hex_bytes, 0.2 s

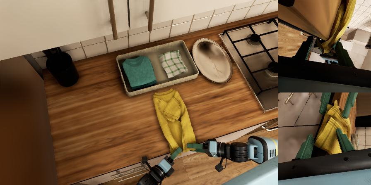R 254 1042 196, -88 44 17, -43 -90 9, 53. L 182 1037 170, 69 26 68, 18 -97 18, 54. Base. Camera 1944, 0 91 42, 100 -1 0

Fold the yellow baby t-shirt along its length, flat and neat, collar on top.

81881A7D97F680780184F7EB8217EB8067F57EE888800800800
